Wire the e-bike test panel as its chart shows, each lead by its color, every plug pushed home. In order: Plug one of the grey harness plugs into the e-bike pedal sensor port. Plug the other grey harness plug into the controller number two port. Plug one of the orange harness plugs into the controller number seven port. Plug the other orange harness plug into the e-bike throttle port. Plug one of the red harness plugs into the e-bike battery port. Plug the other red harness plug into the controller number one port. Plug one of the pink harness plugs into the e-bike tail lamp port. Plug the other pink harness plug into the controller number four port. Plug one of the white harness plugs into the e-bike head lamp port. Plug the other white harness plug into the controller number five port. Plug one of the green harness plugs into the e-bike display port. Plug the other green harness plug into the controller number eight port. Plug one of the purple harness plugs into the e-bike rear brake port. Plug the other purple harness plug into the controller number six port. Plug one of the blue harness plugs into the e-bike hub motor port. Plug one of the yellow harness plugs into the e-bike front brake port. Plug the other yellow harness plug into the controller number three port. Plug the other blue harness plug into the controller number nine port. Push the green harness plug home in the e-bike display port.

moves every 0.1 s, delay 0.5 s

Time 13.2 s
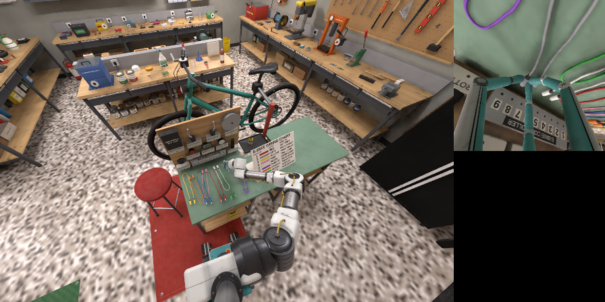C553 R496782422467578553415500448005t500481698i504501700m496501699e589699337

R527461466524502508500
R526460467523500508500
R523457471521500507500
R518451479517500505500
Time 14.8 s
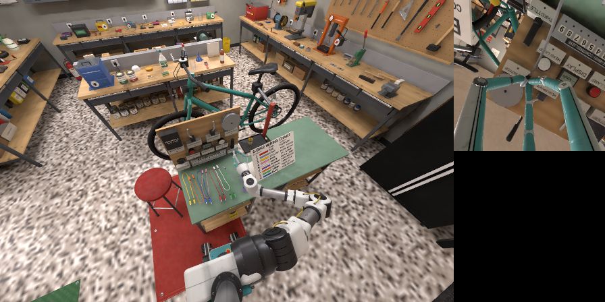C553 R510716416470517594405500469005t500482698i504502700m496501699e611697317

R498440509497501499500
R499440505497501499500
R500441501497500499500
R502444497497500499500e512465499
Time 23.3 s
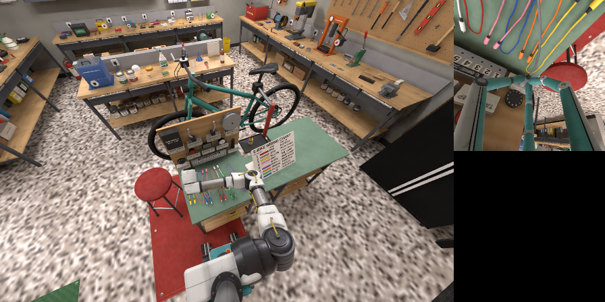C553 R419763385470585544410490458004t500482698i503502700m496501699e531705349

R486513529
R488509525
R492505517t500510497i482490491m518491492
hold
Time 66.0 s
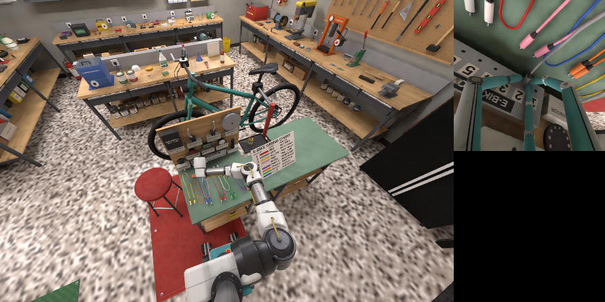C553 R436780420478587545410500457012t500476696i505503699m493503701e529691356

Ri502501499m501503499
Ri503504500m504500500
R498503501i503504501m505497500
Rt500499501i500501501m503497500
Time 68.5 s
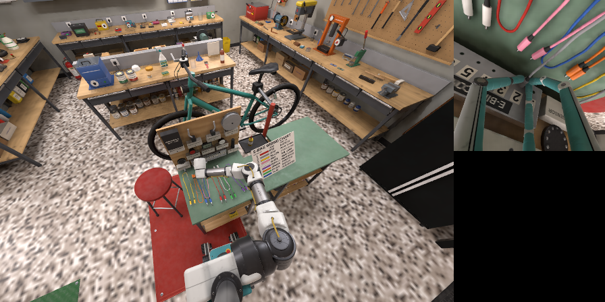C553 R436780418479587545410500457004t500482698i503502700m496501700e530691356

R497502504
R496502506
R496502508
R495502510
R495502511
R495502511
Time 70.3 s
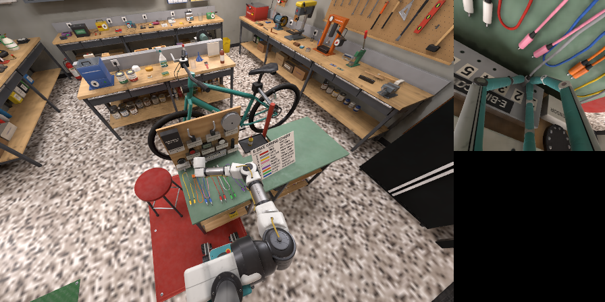C553 R435780420479587545410500457004t500482697i505501700m499501699e528691356

Rt500492500
Rt500501500m495502500
Rt500504501m493502501
Rm491502502
Rt500502500m490502502
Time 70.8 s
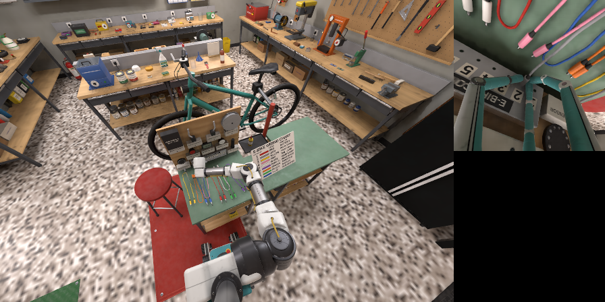C553 R435780420479587545410500457011t500474697i507502700m497502699e529691356

Rt500501500m489502503
Ri499499499m488502504
hold
Rm489501503
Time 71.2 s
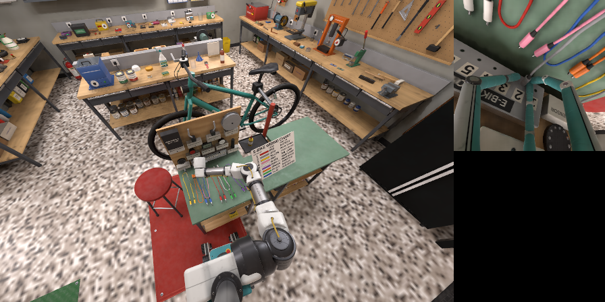C553 R436780420479587545410500457013t500474698i507504700m496503699e529691356

Ri499499499m491501502
Rm492500501
R498499501i499498499m493500501
R498494497m494500500
R501488489i499498500m495500500
R506483478m499501499e531484508
R502486467499500501500t500499501i500501501m504501499
R489493460498501503500t500498501m505500499
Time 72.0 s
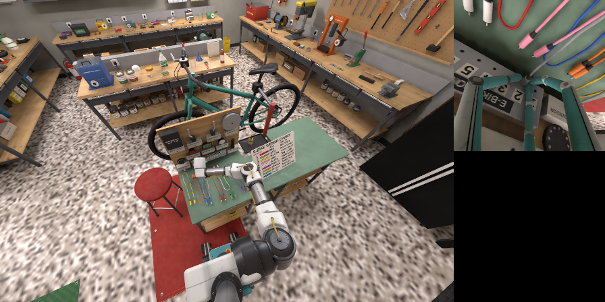C553 R436780419478587545410500457013t500475698i506503699m493503700e529691356

R474503459496502504500t500497501
R464509462495502505500
R463510469495502505500t500498501
R470510476496501504500
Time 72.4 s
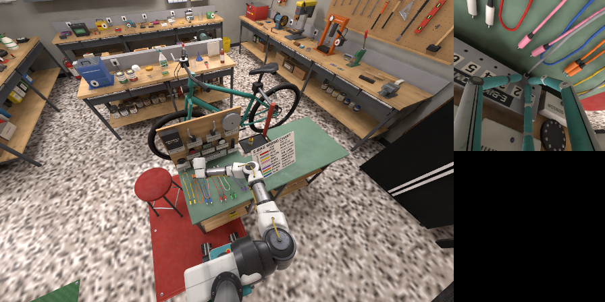C553 R437775414479586545410500457014t500475698i505502699m490503700e535688357

R480508485m501500500
hold
hold
hold
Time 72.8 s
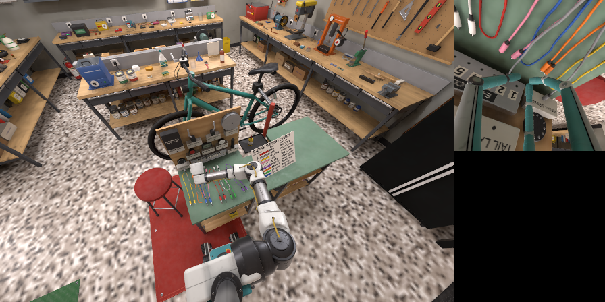C553 R429775400475587542409494459014t500472699i505503700m493503699e531691356

R498503501
hold
hold
R497509499
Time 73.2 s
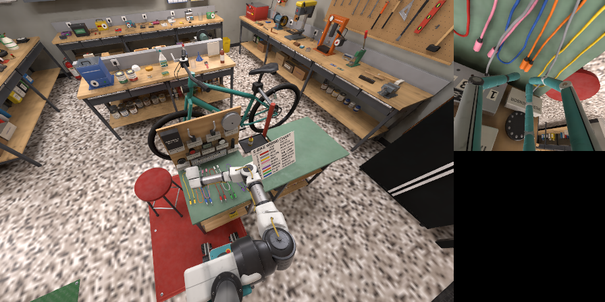C553 R423777395473587540409490459015t500471700i505503700m494504699e529693355

R495515498499501500500e502501500
R494522496
R494524497
R495523498
R496519499
R497515500
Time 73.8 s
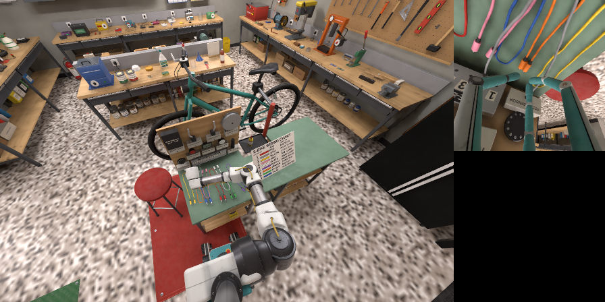C553 R423778394473587540409490460015t500471700i505503700m494504699e528694354

R499513501
R502509503t500499500
R504508504t500499500
R504505506t500499500
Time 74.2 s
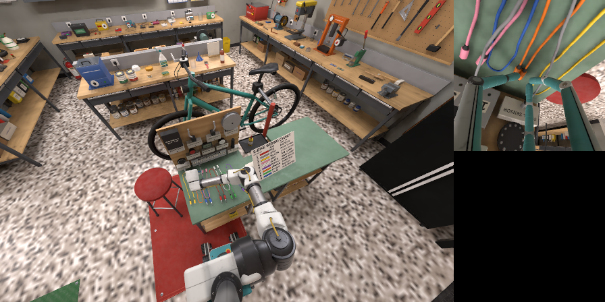C553 R421785393473588540409490460015t500471700i505503700m494504699e525697352

R503504505
Rt500497501
R499504503
Rt500495501
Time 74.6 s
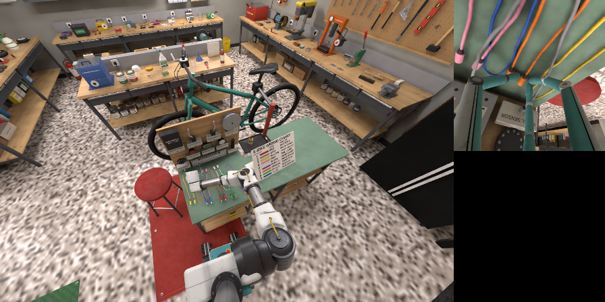C553 R422788394473588540409490460015t500472699i505503700m494504699e526698352

Rt500495501
Rt500494501
Rt500494502
hold
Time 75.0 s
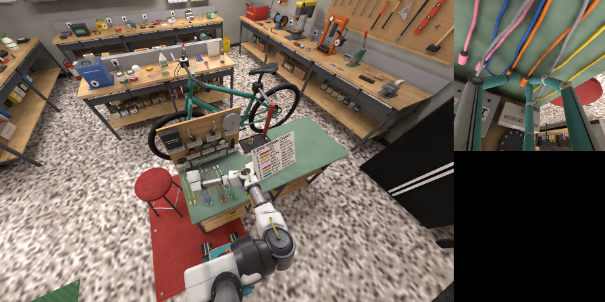C553 R423788395473588540409490460015t500472699i505503700m494504699e526698352

R499505502t500496501
Rt500497500
Rt500498500
Rt500499500
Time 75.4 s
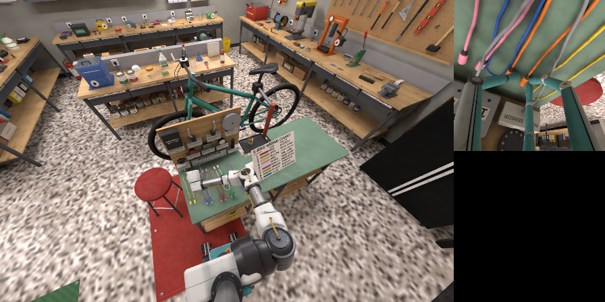C553 R423787395473587540409490460016t500470700i505503700m494504699e526698352

Rt500505500i495498500m504498500
Ri495497500
Rt500505500i494497499m505498500
R497506501t500505500m506497499
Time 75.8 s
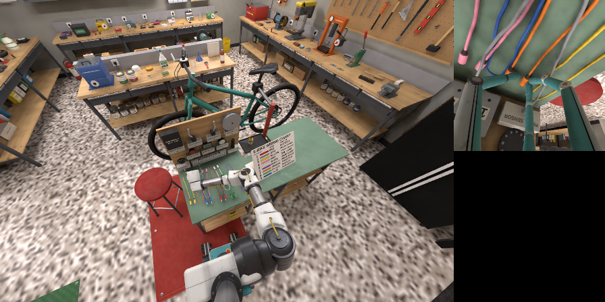C553 R423788395473587540409490460016t500470700i505503700m494504699e526698352

Rt500505500m507497499
R497507500t500505500
R497508500t500505498i489495495m511496495
Rt500512496i480490490m520491490
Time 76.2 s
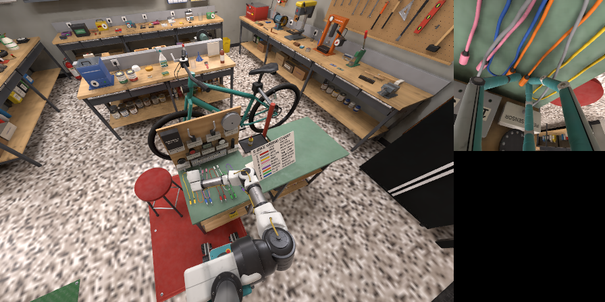C553 R423788395473588540409490460011t500475699i504501701m494502700e526698352

Rt500519494i471485485m528486485
hold
hold
hold
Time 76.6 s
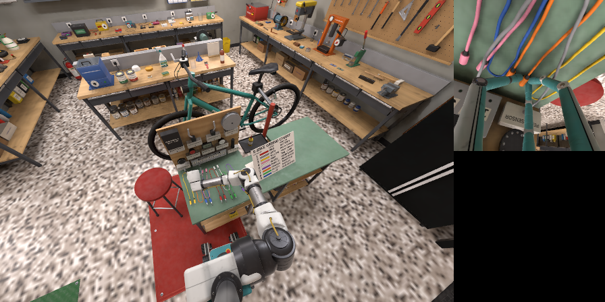C553 R423788395473587540409490460007t500478699i504501701m495501701e526699352

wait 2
R498505501
R498503501
hold
R497502500
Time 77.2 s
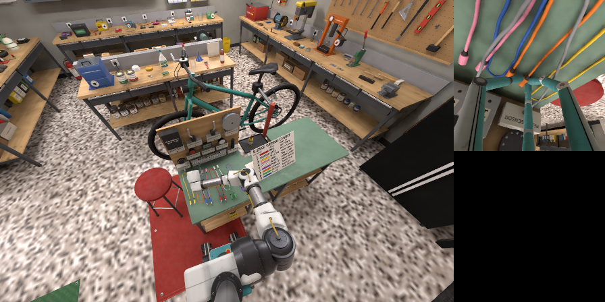C553 R423788395473587540409490460005t500480698i502500700m495500700e526699352

R497501500
R498499500
R499493499503501500500t500511497i480489490m521491490
R501486496509502501500
R503480491520505502500
R505478487531507504500i479489490
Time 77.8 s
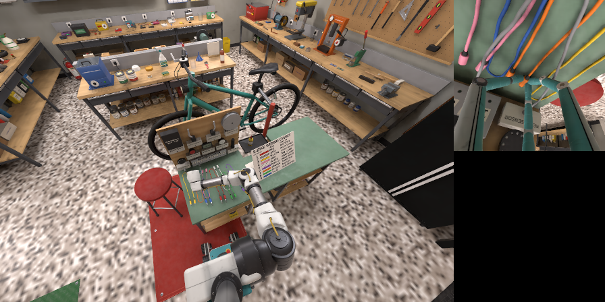C553 R423788394473588540409490460005t500481698i502501700m495500700e526699352

R506476484538508507500t500513496i478488489m522490489e510525488
R506473482540507509500t500515496i476487488m525488488e504526486
R508464479538505511500t500516495i473486486m527487486e505520489
R511456476535503511500t500517494i472485485m528487485e508514492
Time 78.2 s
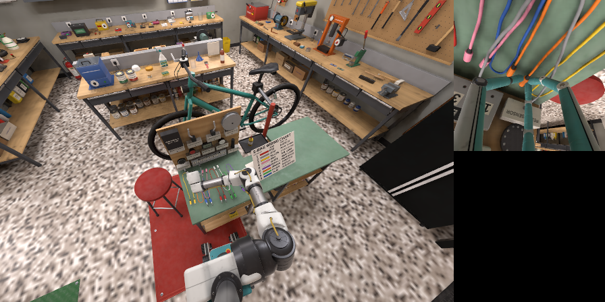C553 R424783394473583549408493462005t500480698i503500700m495500700e529699352

R513449477532501511500e509508496
R514446479530500510500t500517495m528487486e507504498
R511443485523500508500e506495504
R507440492515501505500e506487508
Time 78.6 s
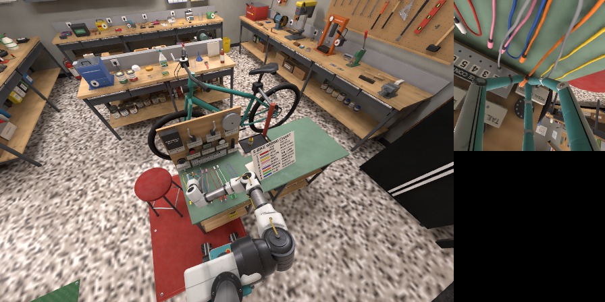C553 R427771390473552581405500468005t500481698i503500700m495500700e530707348

R502437499508501502500e506479513
R499436504t500513496i476487488m524489488e505475514
R498436506502500500500t500511497i479489490m521491490e504473514
R497435507502500500500e504471514
